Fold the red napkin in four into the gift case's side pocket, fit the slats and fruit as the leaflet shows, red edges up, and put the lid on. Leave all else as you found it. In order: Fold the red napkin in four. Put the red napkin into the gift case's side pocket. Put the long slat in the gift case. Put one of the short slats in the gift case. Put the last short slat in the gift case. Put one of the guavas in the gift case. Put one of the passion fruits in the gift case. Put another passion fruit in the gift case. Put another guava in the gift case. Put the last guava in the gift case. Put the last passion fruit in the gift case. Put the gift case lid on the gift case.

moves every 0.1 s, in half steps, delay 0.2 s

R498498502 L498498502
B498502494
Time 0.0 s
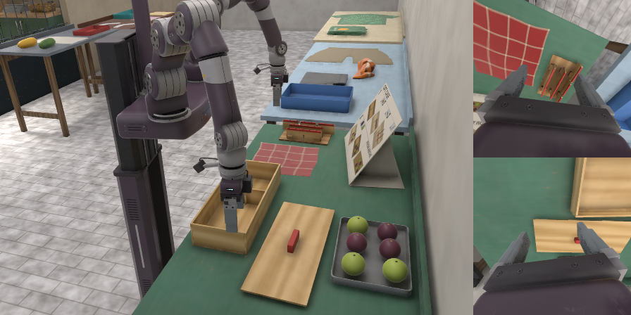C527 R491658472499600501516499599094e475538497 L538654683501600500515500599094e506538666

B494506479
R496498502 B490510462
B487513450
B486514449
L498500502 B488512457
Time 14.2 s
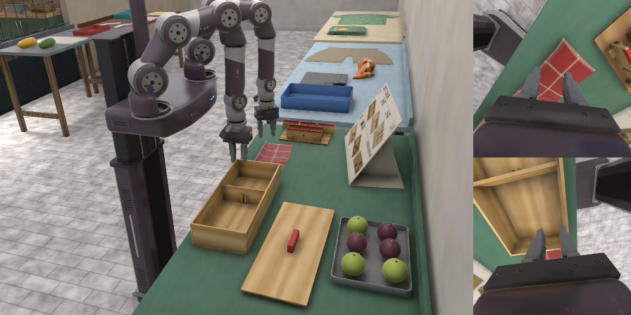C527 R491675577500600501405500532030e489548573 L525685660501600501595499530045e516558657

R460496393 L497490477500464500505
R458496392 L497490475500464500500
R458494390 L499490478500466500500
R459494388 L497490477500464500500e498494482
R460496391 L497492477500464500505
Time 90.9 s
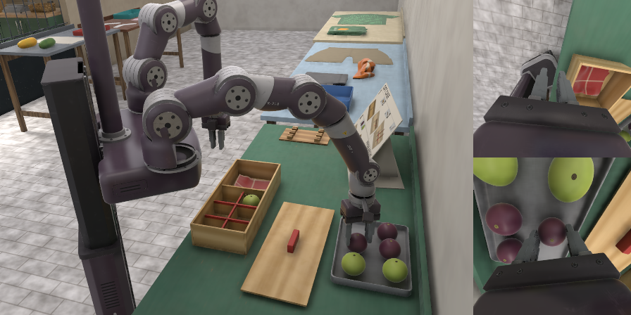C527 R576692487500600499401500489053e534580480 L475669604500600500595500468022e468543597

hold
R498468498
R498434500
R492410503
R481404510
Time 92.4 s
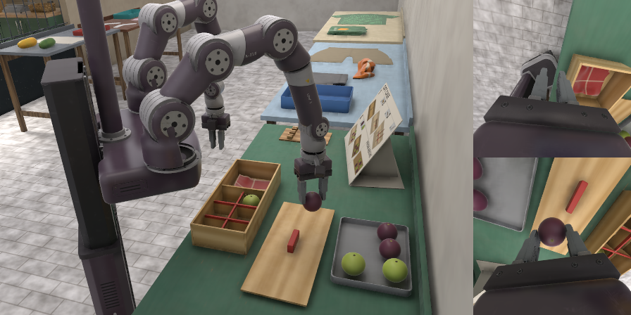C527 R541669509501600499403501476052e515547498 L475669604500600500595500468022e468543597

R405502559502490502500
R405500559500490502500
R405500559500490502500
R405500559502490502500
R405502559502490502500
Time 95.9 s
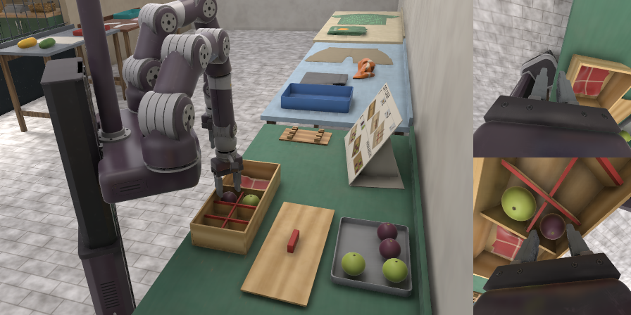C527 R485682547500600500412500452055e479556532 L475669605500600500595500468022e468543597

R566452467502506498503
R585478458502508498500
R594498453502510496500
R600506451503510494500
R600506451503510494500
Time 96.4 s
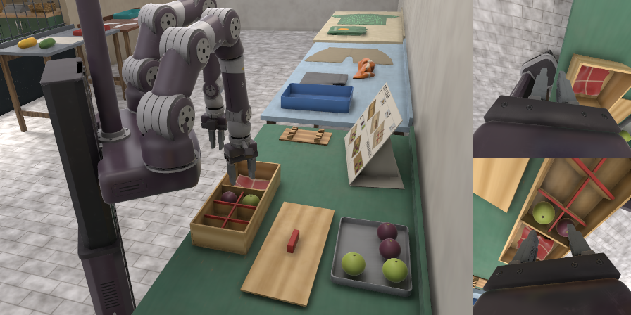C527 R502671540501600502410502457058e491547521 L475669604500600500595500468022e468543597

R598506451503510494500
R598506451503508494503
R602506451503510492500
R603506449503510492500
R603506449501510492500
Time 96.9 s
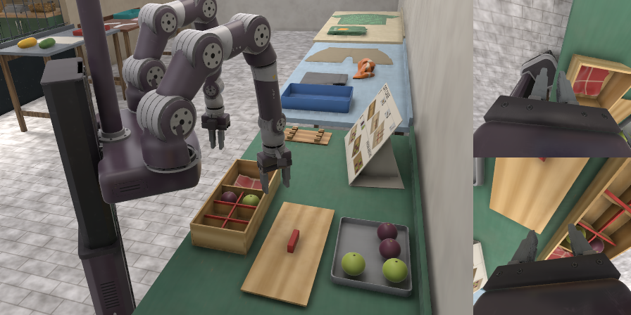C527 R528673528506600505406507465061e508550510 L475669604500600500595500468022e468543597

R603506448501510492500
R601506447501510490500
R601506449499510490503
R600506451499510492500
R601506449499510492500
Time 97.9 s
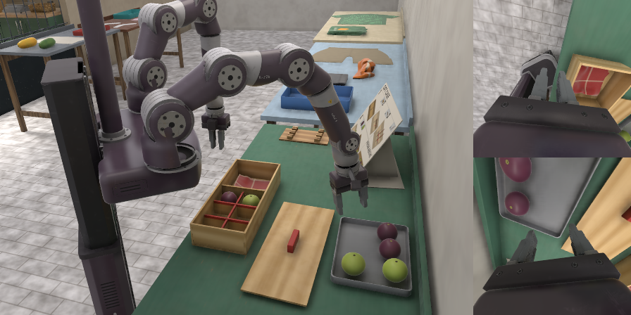C527 R581677503518598505403518482064e529566488 L475669604500600500595500468022e468543597

R585506458503510492500
R560502469
R534500482500504496500
R515498492
R509498495
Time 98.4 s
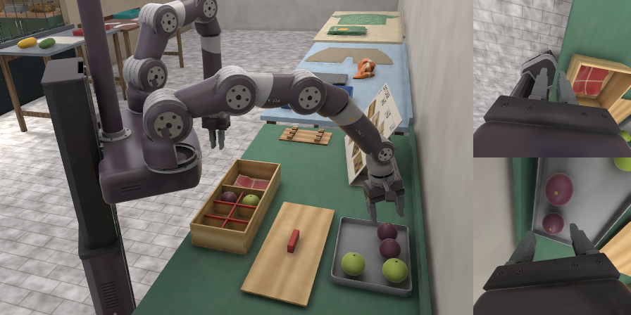C527 R600679494522597505403522489067e534578481 L475669604500600501595500468022e468543597

hold
R500500498500500498500
hold
hold
hold
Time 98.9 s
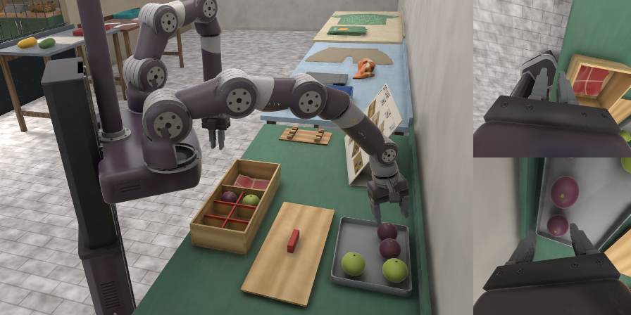C527 R601679494523597505403523489067e534579481 L475669604500600500595500468022e468543597

hold
R493514507
R488532517
R490544519
R496546514
R501538506
R504526502500500498497
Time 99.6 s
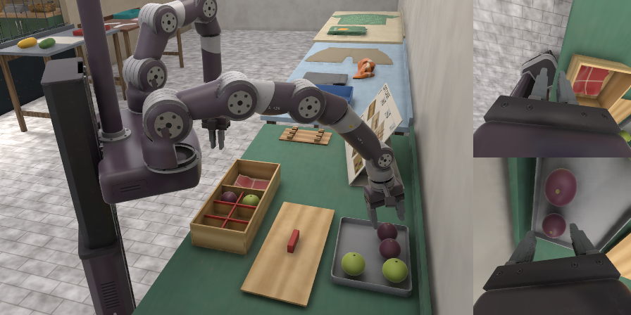C527 R600686497523597505403523489067e534587483 L475669604500600500595500468022e468543597

R502516500
R500508500
R500500498500500500497
hold
R498498500500500500497
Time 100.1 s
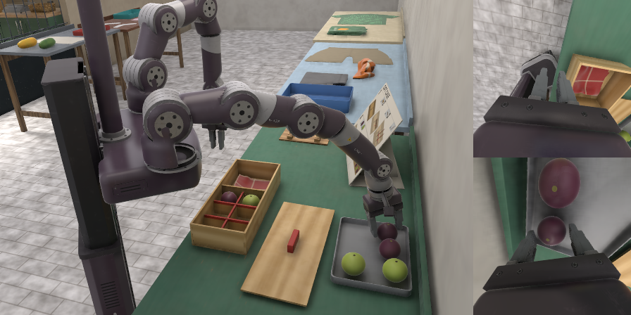C527 R600692498523597505403523489061e534593483 L475669604500600500595500468022e468543597

hold
R498498498500500498497
hold
R498498500502500500497
R498498500
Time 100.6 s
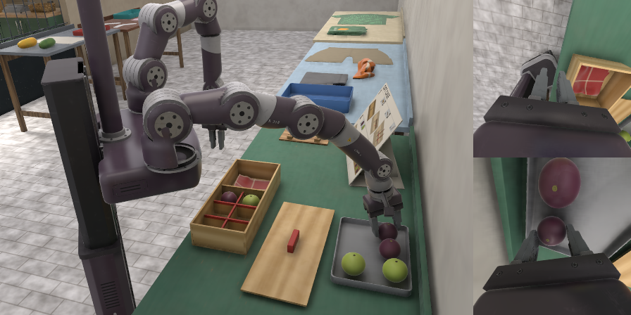C527 R601692498523597504403524489055e534593483 L475669604500600500595500468022e468543597

R498498498500500500500
hold
R498498500500500500497
R498498500500500500496
R498492500500500500508
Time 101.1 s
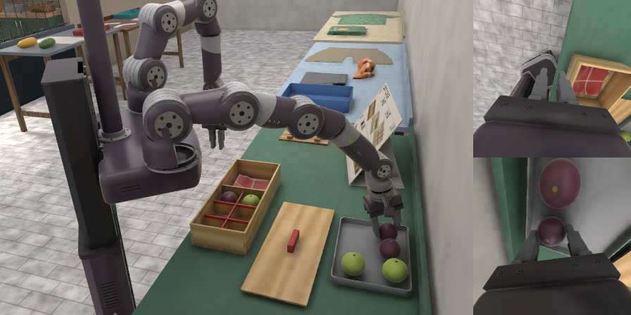C527 R601692498523597505403523489053e534594483 L475669604500600500595500468022e468543597

R498470500
R496440500
R492414499
R482406502
R455418509500496504500
R425440518497492506500
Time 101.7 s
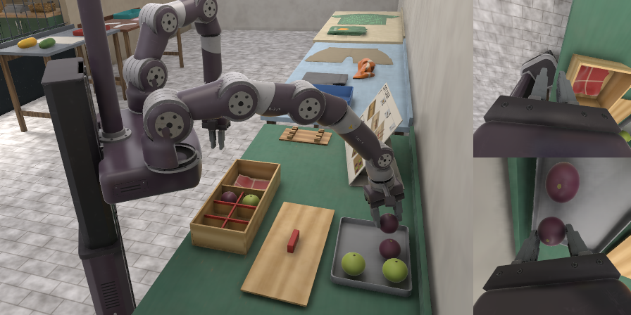C527 R600679498524597505404524489053e533576483 L475669604500600500595500468022e468543597

R405468521497490508500
R397490522497490510500
R395500524497490510500
R393500524499490510500
R393500522499490510500
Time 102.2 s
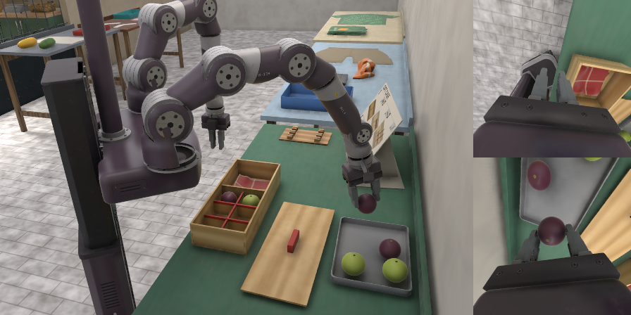C527 R579669503519598504404520482053e526557488 L475669604500600500595500468022e468543597

R393502522499488508500
R391502524499488508500
R393500524499490510500
R393500524499490510500
R393502524499490508500
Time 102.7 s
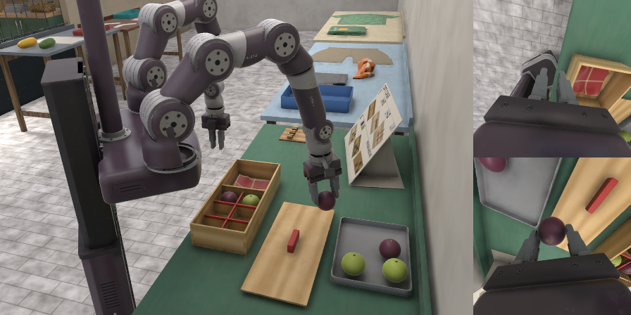C527 R551669509512599505405513472053e516548495 L475669604500600500595500468022e468543597

R391502524497490508500
R393502524497490510500
R393502524497490510500
R393502522497490508500
R395502522495490505500
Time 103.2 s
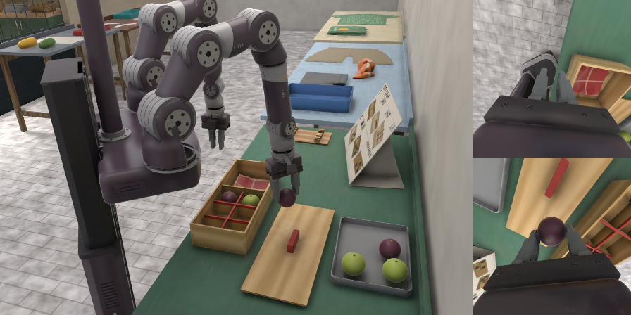C527 R523670516505600503407506464053e506544505 L475669604500600500595500468022e468543597

R401500521495490505500
R424498515496492504500
R450498510
R473498507500498502500
R487498505500498502500
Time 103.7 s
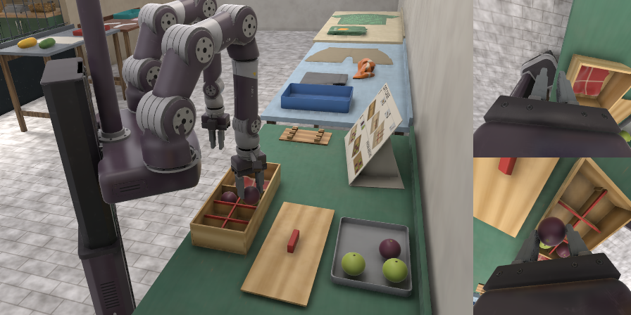C527 R499670520501600500410501456053e494543515 L475669605500600500595500468022e468543597

R494498499
hold
hold
hold
hold
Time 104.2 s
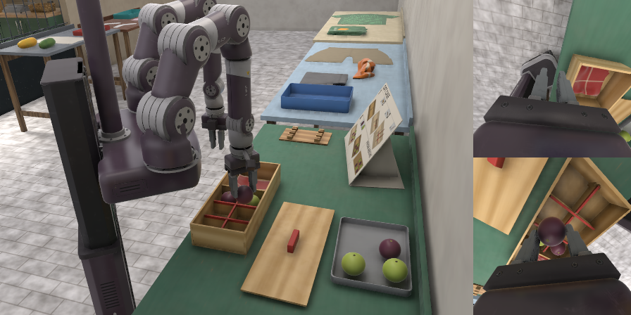C527 R497670521500600500410500456053e492543515 L475669604500600500595500468022e468543597

R496524498500496500500
R496550496500494500500
R496560496
R496556498502498500500
R496550498
R498546498
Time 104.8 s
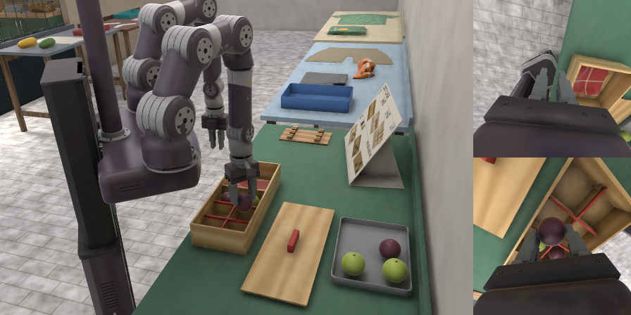C527 R496680521500600499412499453053e495555519 L475669605500600500595500468022e468543597

R498534498
R500524498500500498510
R500512498500500500504
R498502498
hold
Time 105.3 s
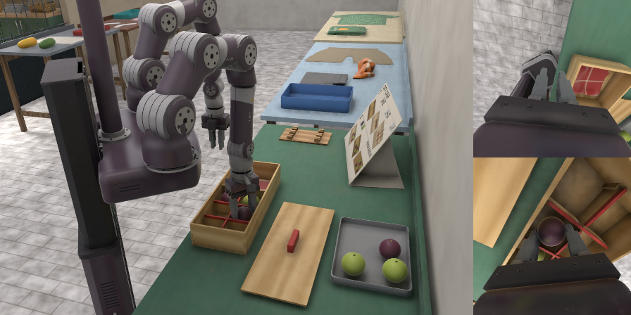C527 R496690521500600500412500453062e497563521 L475669605500600500595500468022e468543597

hold
hold
hold
hold
R500474498
R500448498
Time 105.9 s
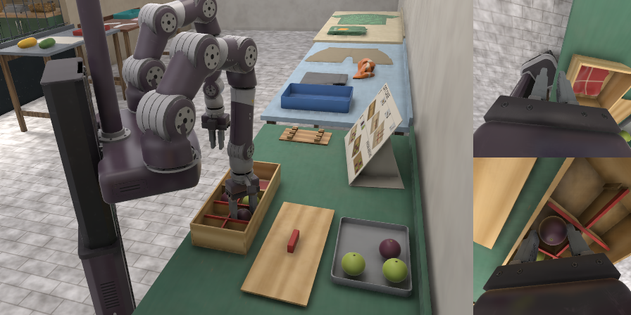C527 R496690521499600500412499453057e497563521 L475669604500600500595500468022e468543597

R500428498
R503420494
R525430475500506500500e512432463 Le498500500
R551452456500512500503
R571480442500516500500
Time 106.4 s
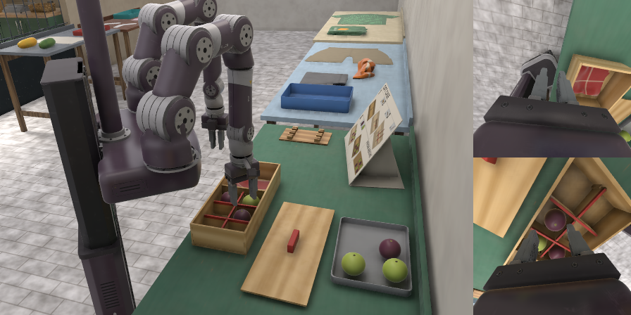C527 R498673519500600500411500454057e496546515 L474669604500600500595500468022e468543597

R582500433498518500500
R584508433498518500500
R584508431498518500500
R584506433500518498500
R586506434500518498503
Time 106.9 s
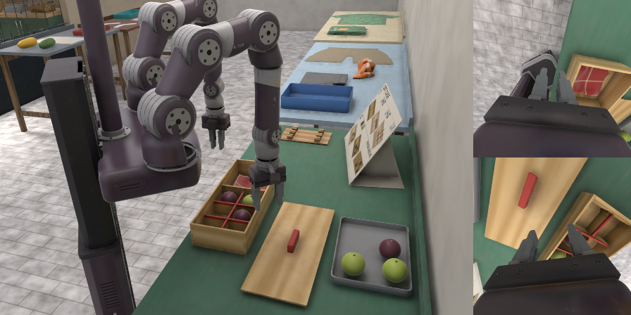C527 R518673503499600500405499468060e512546499 L475669604500600500595500468022e468543597

R586508434500518500500
R588508432500520500500e536520432
R588508432500520498500e528522433
R583508431500518498503e527522439
R581508431498518498500e527526445
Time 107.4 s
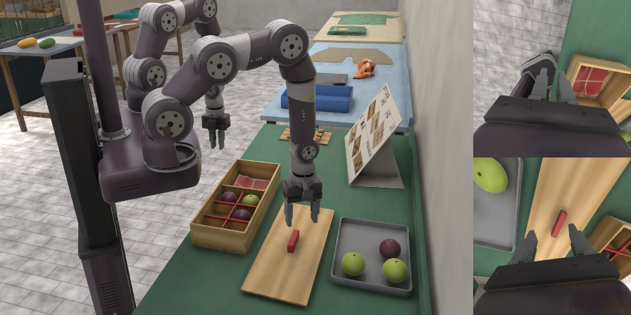C527 R541676486499600500401499485063e525551482 L475669604500600500595500468022e468543597

R581510431498518500500e524530446
R580510433498518498500e522536450
R578508435498518498500
R558506448498514498500
R543504463498510498503
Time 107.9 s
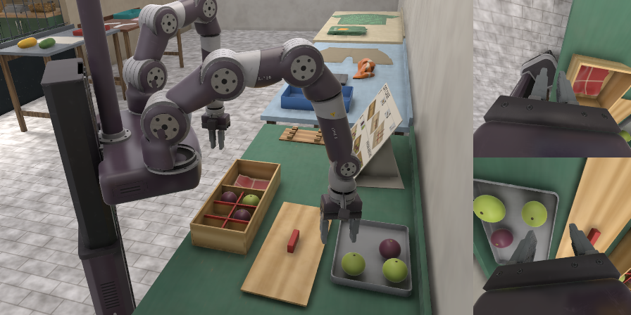C527 R562679469499600500400499501066e531559468 L475669604500600500595500468022e468543597

R525502479
R509500489500504500500
hold
hold
hold
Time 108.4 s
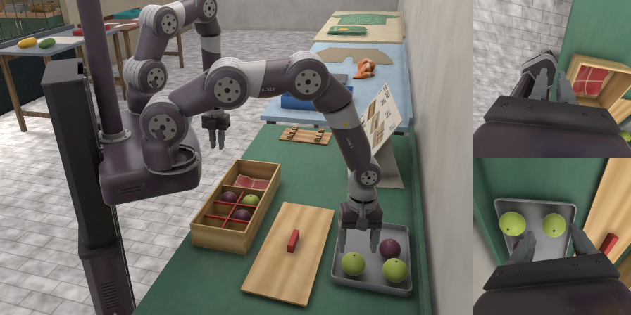C527 R569679463499600500400499507069e532563464 L475669604500600501595500468022e468543597

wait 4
R495516507
R494532515
R494542513
R495542507
R496534504
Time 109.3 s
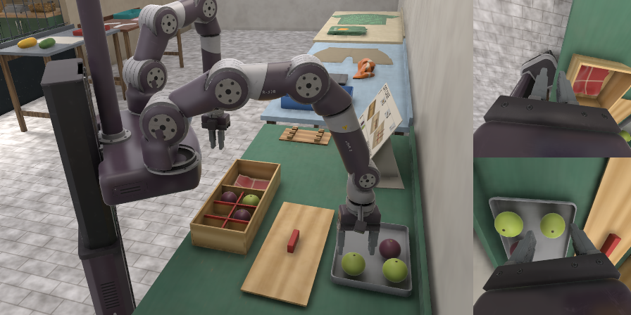C527 R568684465499600500400499507069e534568466 L475669604500600501595500468022e468543597

R498524502500498498497
R498516500
R498508500500500500497
hold
R498498500500500500497
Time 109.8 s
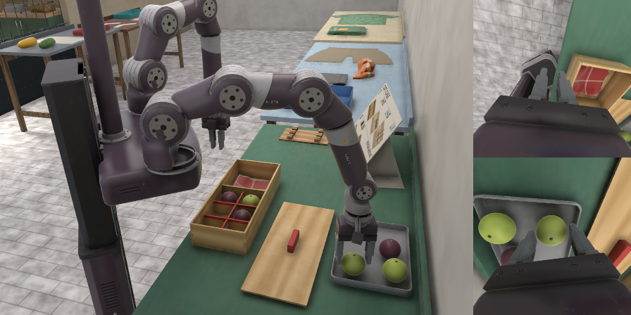C527 R568692466500600500400500506063e535573466 L475669604500600501595500468022e468543597

hold
R498498498500500500497
hold
R498498500500500500497
hold
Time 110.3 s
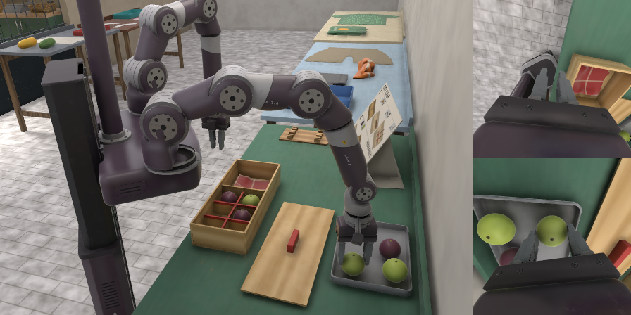C527 R568692466499600500400499506057e535573466 L475669604500600500595500468022e468543597

hold
hold
R498468500500500498497
R498436500500500498496
R494410503500500500508
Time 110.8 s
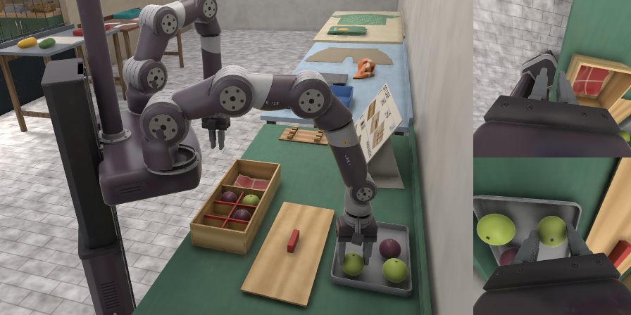C527 R568690466500600500400500506054e534571466 L475669604500600501595500468022e468543597

R483402510
R461416528500494500500
R434444547500488502500
R415472557500484502500
R410490560500484502500
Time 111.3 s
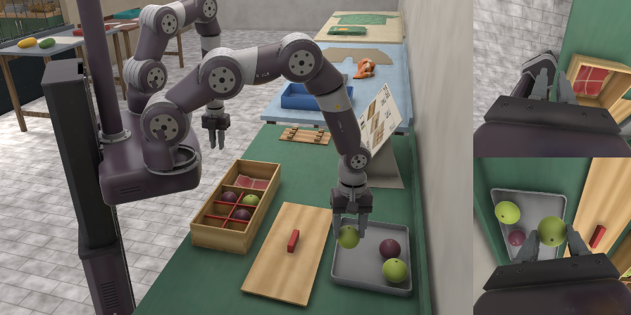C527 R560670471500600500400500502053e527550470 L475669604500600501595500468022e468543597

R408498562502484502500
R406500562502486502500
R406500562502486500500
R406500562500484500500
R408498560500484502500
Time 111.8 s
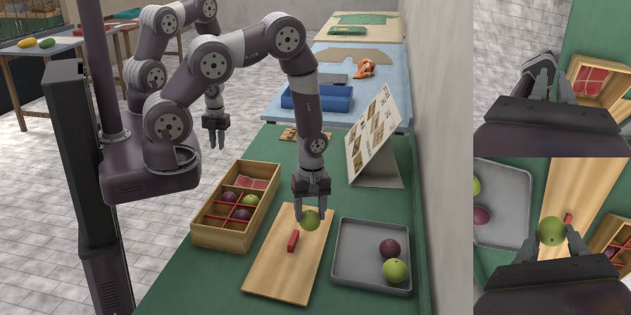C527 R536669488501600500401500488054e519544483 L475669604500600501595500468022e468543597

R406500562502484502500e470492569
R404502561502484502500e471496579
R403502559500486500500
R405502559500486500500
R406500560502484502500
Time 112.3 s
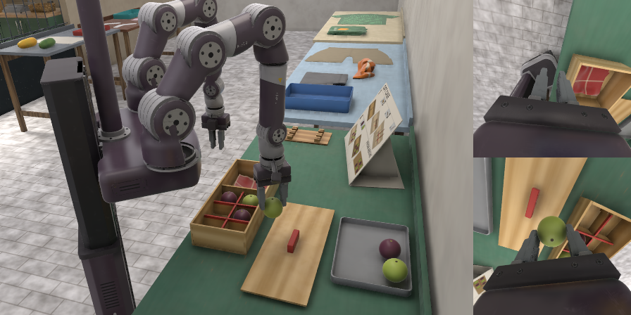C527 R512669504500600499403500474053e509542503 L475669604500600500595500468022e468543597

R404500561502484502500
R405500559502484502500
R409500558502484502500
R415498555502486502500
R435498541502490502500
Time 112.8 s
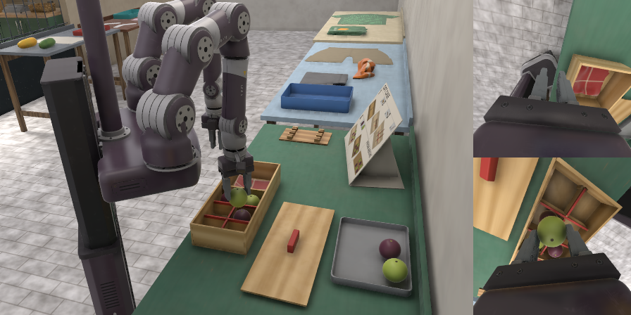C527 R488670520501600499408500461053e488543522 L475669605500600500595500468022e468543597

R457498527502492502500
R476498513
R487498507
R494498501502498500500
R498498500
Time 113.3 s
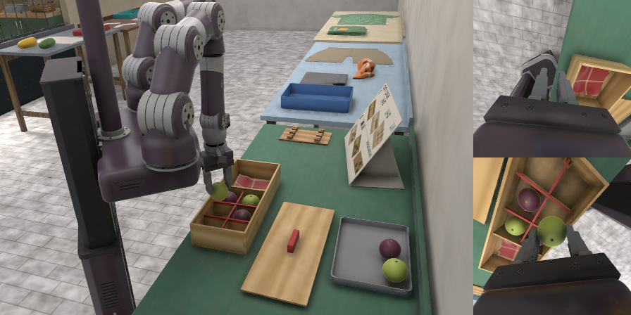C527 R478670527500600499410500456053e477543526 L475669604500600500595500468022e469543597

hold
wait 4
R500498496
hold
hold
hold
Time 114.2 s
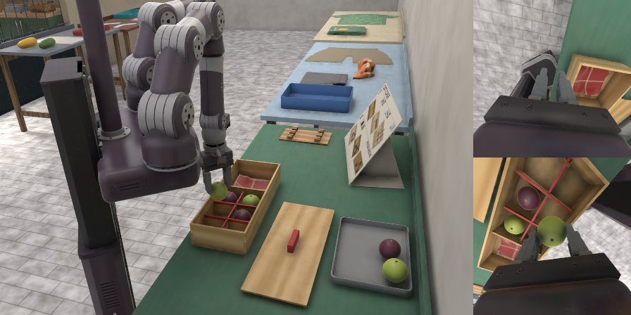C527 R478670527500600500411500455053e477543526 L475669604500600500595500468022e468543597

R498526496500498500500
R500552496500494500500
R500560496
R500558498
R500552496
R498546496
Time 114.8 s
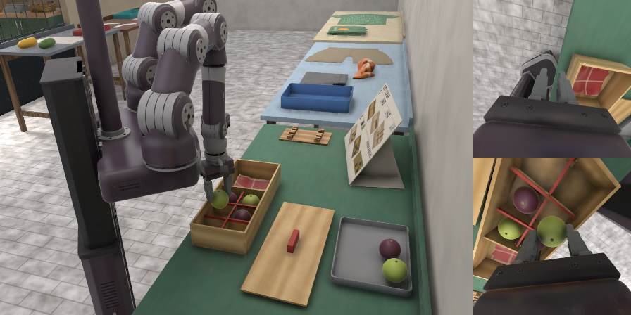C527 R478680527500600499412499453053e479555531 L475669605500600500595500468022e468543597

R498534498
R498524498500498500510
R500512498500498500504
hold
hold
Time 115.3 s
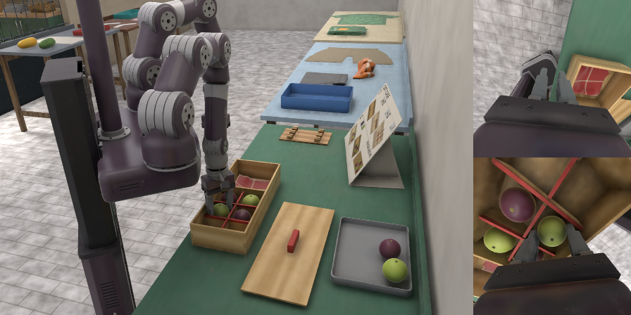C527 R478690527500600499412499452062e481564534 L475669605500600500595500468022e468543597

R498498498
hold
hold
hold
hold
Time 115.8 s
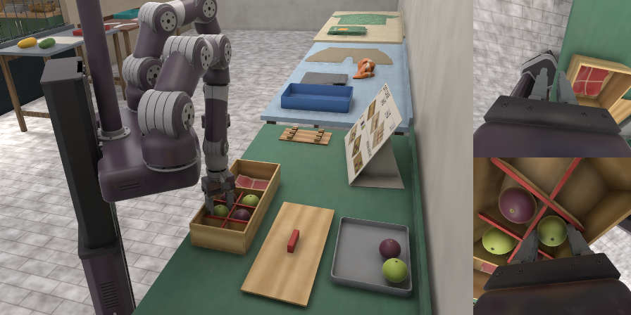C527 R478691527500600499412499452057e480564534 L475669604500600500595500468022e468543597

R500472498
R500444498
R500422496
R507414493
R535430476502506498500
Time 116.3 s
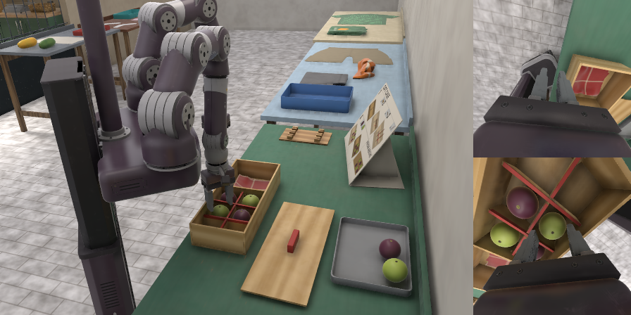C527 R478681527500600500412500452057e480554531 L475669605500600500595500468022e468543597

R568456456504510496500
R587484442507512495500
R596500439507512493503
R598508437505514491500
R596508437504514486500
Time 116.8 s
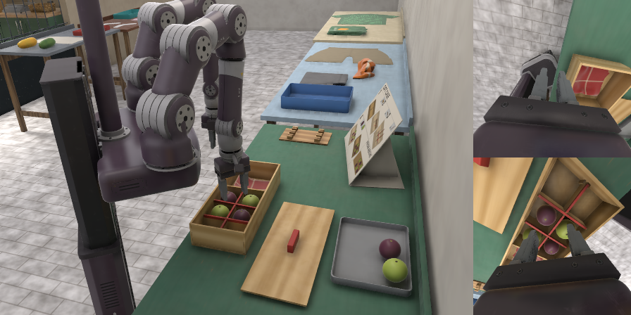C527 R495671516502600505409504460061e496544516 L475669604500600500595500468022e468543597

R594506436504514484500
R596506435504514484500
R598508435502514484500
R598508435500514484503
R598506435500514484500
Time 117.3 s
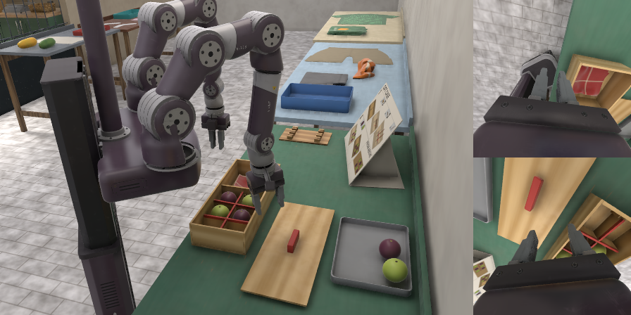C527 R521673500514599508405516472060e514547496 L475669604500600500595500468022e468543597

R596504435498514484500
R598506433498516484500
R598506435498516486500
R596506435498514486500
R596506435498514486503
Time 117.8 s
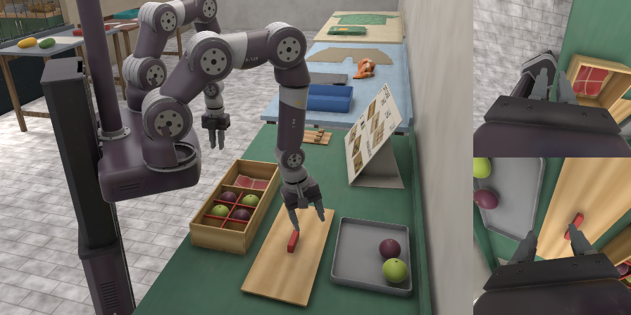C527 R547676484527596506405528484063e523551479 L475669604500600500595500468022e468543597

R596504435498516486500
R594504434498516486500
R594504432498516486500
R594504434499514488500
R590504438501514488500
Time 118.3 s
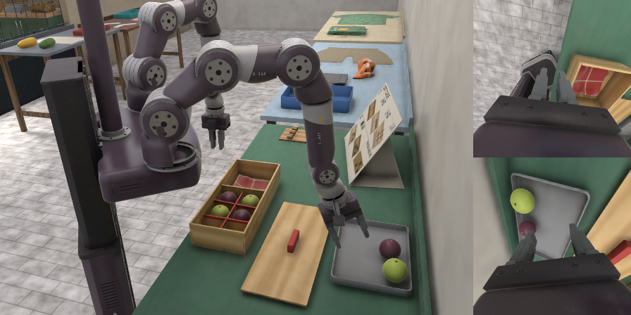C527 R572678467538592500408538496066e529558467 L475669604500600500595500468022e468543597

R581504443501512488500
R557502458501510490500
R533500476
R516498488
R509498493500502498500
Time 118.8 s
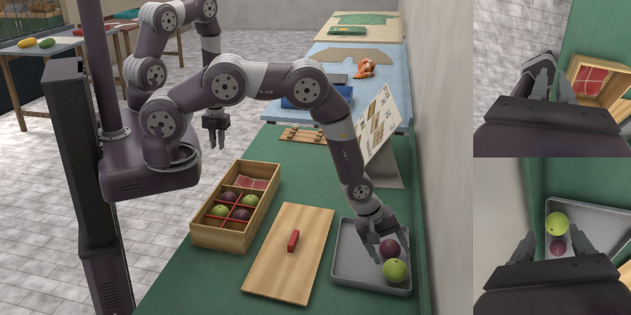C527 R590679455545589498411545505066e532566460 L475669604500600501595500468022e468543597

hold
hold
hold
hold
R498496500
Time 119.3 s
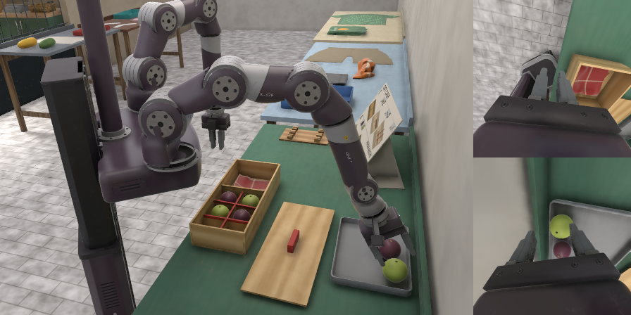C527 R592679454545589497411546506066e532567459 L475669604500600501595500468022e468543597

R498496502
hold
hold
hold
R491516509
R486534518498500500500
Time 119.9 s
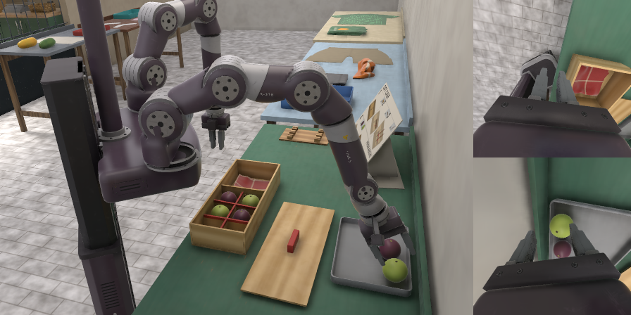C527 R592679455546589497411546506066e532567459 L475669604500600501595500468022e468543597

R492544519
R500544514
R505538509
R508526503500500498497
R506514499500500498496
